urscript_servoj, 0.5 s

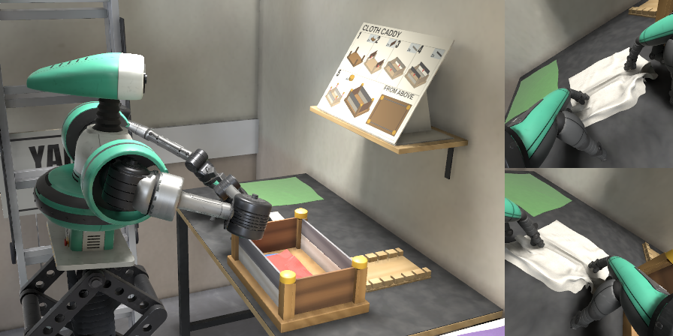R joints 79 20 -95 101 -145 72 -85, 482 77 827, -2 18 -98, 100 0 -2, 96, tips 15 -12 123, 24 106 124, 6 102 126, -10 40 66, -22 39 60. L joints 84 75 -101 121 46 -45 68, 464 227 828, -5 -18 -98, -100 1 5, 96, tips 15 12 123, 24 -106 124, 6 -104 126, -10 -41 66, -21 -39 60. Torso joints 242. Base. Camera -191 -1497 1660, 37 87 -34, 92 -39 2
servoj([1.3862, 0.3423, -1.6618, 1.7656, -2.5367, 1.2548, -1.4749]) # right
rq_move(0) # right
set_thumb([0.015, -0.012, 0.123]) # right
set_index([0.024, 0.106, 0.124]) # right
set_middle([0.006, 0.102, 0.126]) # right
set_ring([-0.010, 0.040, 0.066]) # right
set_little([-0.022, 0.039, 0.060]) # right
servoj([1.4727, 1.3056, -1.7671, 2.1183, 0.8112, -0.7772, 1.1800]) # left
rq_move(0) # left
set_thumb([0.015, 0.012, 0.123]) # left
set_index([0.024, -0.106, 0.124]) # left
set_middle([0.006, -0.104, 0.126]) # left
set_ring([-0.010, -0.041, 0.066]) # left
set_little([-0.021, -0.039, 0.060]) # left
set_torso([0.242])
set_base([0.000, 0.000, 0.0000])

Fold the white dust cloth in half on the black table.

servoj([1.4014, 0.3479, -1.6538, 1.7884, -2.5321, 1.2744, -1.4731]) # right
rq_move(39) # right
set_thumb([0.015, 0.003, 0.124]) # right
set_index([0.024, 0.096, 0.125]) # right
set_middle([0.006, 0.097, 0.125]) # right
set_ring([-0.010, 0.040, 0.067]) # right
set_little([-0.021, 0.039, 0.060]) # right
servoj([1.4890, 1.3169, -1.7497, 2.1333, 0.8251, -0.8008, 1.1748]) # left
rq_move(26) # left
set_thumb([0.015, 0.002, 0.124]) # left
set_index([0.024, -0.096, 0.125]) # left
set_middle([0.006, -0.096, 0.125]) # left
set_little([-0.021, -0.039, 0.059]) # left
set_base([0.000, 0.000, -0.0003])
